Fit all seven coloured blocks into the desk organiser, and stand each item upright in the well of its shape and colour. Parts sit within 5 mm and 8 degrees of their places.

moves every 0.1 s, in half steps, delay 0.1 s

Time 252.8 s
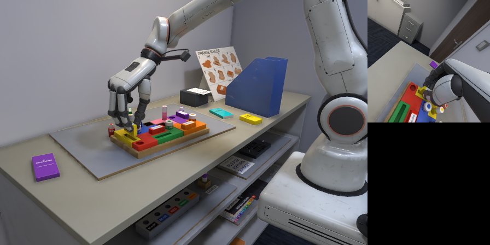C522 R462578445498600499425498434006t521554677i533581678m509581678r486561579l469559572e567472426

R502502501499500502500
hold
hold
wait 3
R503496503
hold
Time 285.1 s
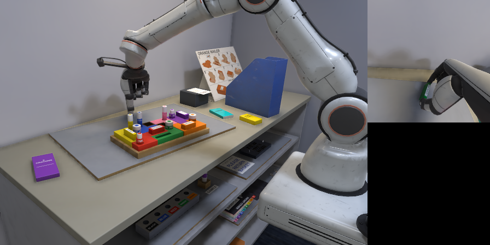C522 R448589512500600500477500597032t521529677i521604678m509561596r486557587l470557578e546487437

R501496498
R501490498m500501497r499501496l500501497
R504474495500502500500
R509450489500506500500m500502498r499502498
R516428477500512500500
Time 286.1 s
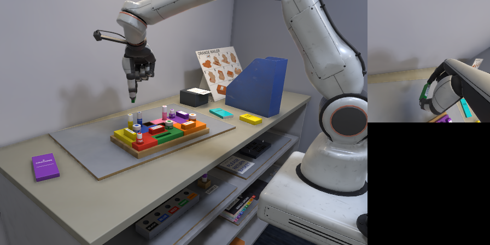C522 R455567501498600501497499600033t521529677i521604678m509564589r486560580l469560572e555478428

R540492437497532497500
R540500437498532499500
R541500435500532497500
R541500435498532496500
R540500437497532497500
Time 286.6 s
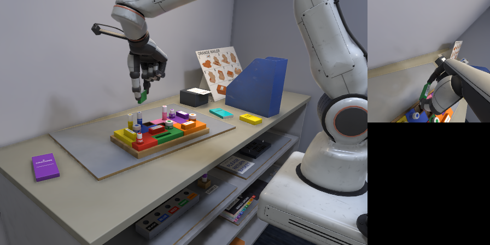C522 R466564484498600501527500596033t521529677i521604678m509564589r486560580l469560572e559475421

R541500435498532499500
R541502435498532499500
R541502435497532497500
R541512438497532497500
R541530438497532497500
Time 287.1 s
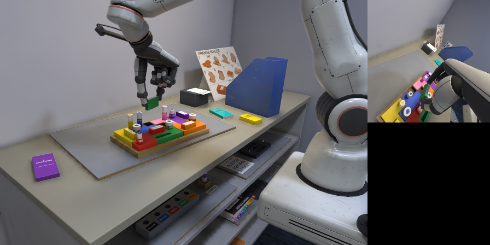C522 R476564466497600501554501584033t521529677i521604678m509564589r486560580l469560572e562473416

R538550443498530499500
R531564453500524497500
R523556467498516499500
R513536482497510497500
R508516494
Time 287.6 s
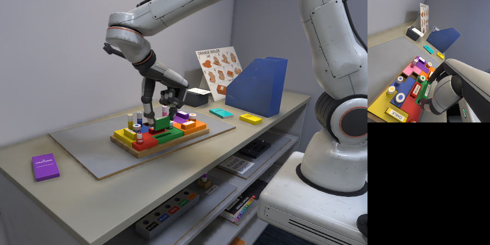C522 R484577453498600501572501569033t521529677i521604678m509564589r486560580l469560572e560474414

hold
R503500500
hold
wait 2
R503500500
R503504500499500502500
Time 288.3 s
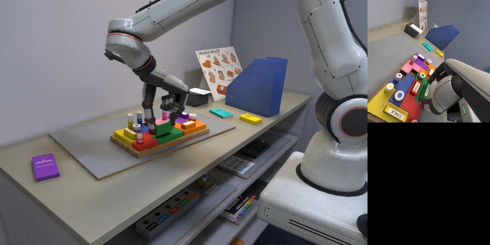C522 R485579452499600500574501568033t521529677i521604678m509564589r486560580l469560572e558474414

R503506500
R504504501
R504502501
R502502501
hold
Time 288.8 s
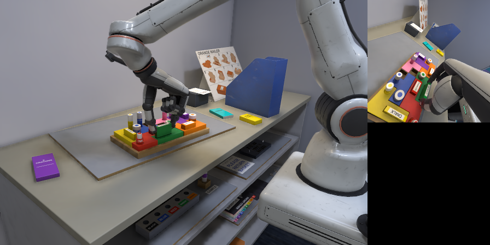C522 R485581452498600500574501568033t521529677i521604678m509564589r486560580l469560572e558474414

R503502500
R503504500
R503508500
R503510500
R503510500
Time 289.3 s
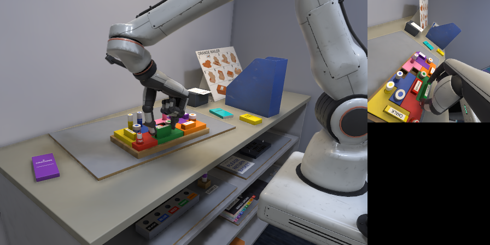C522 R485583452498600500574501567033t521529677i521604678m509564589r486560580l469560572e558475414

R502508501
R502504501
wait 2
Rt501510498i501490498
Rt500504500i500496500
Rt500499500i500501500
Rt500499500i500501500
Rt500498500i500502500
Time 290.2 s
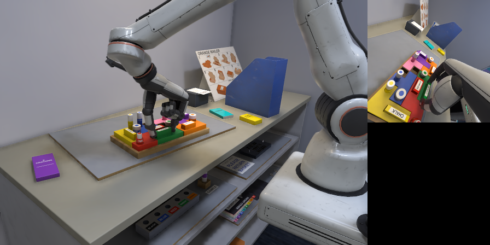C522 R485584452498600500574501568036t521528677i521605678m509564589r486560580l469560572e557475414

Rt500498500i500502500
Rt500495500i500505500m500499502r500499501l500499501
Rt500492500i500508500m500499507r500500505l501498505
Rm500497511r500498505l500498504
Rm500498511r500498510l501498507
Rm500500508l500500505
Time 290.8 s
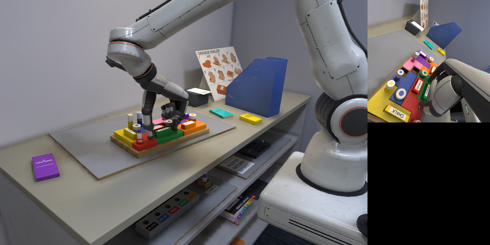C522 R485584452498600500574501568047t521519677i521614678m509562598r486559585l469558576e557475414

Rm500501505r500499506l500501504
Rr500500503l500500502
R503496500m500500502r500500502l500500502
R503490500r500500502
R503474500l501499501
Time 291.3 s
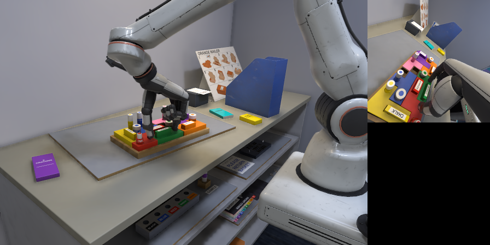C522 R485584452498600500574501568048t521519677i521614678m509562605r486557593l469557582e557475414

R501456498l501499501
R498440490
R494428479l501499501
R487420460
R481418445
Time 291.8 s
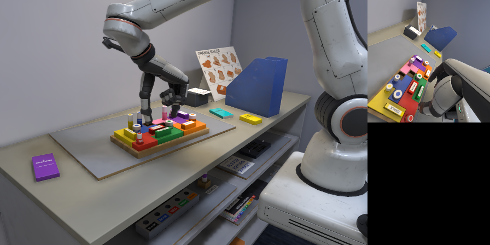C522 R484569449498600500574502568048t521519677i521614678m509562606r486557594l470556584e561473413

R476424435
R472432427
R472450424
R471466423
R471484426
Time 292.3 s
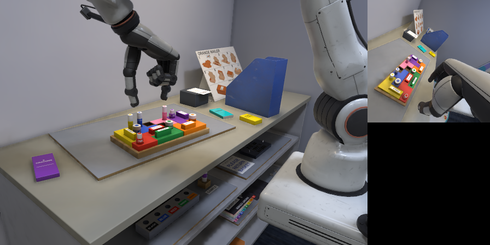C522 R477552430498600500574501568048t521518677i521614678m509562606r486557594l470556584e560473408

R474496431
R479500444
R483500457500500500500
R492500475
R496500486
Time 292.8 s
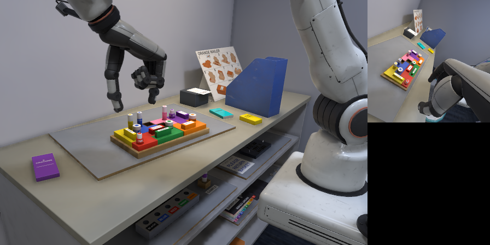C522 R471551415499600501574500567048t521518677i521614678m509562606r486557594l470556584e552478403

hold
R502500501
hold
hold
R503498500
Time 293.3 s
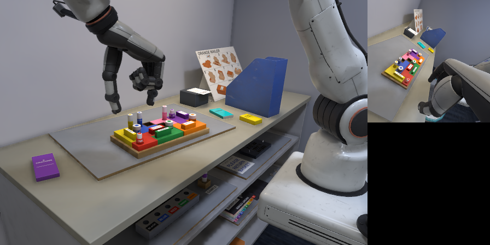C522 R470551414499600500574501568048t521518677i521614678m509562606r486557594l470556584e552478402

hold
hold
hold
hold
hold
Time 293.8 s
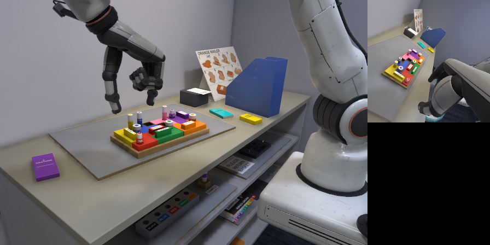C522 R470551413499600500574501568048t521518677i521614678m509562606r486557594l470556584e552478402

hold
hold
hold
hold
hold
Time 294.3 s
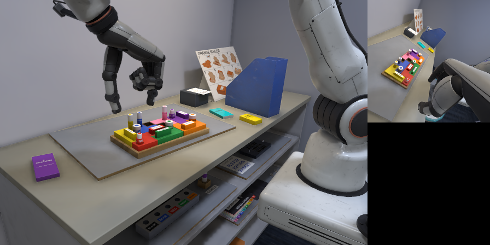C522 R470551413499600500574501568048t521518677i521614678m509562606r486557594l470556584e552478402

done
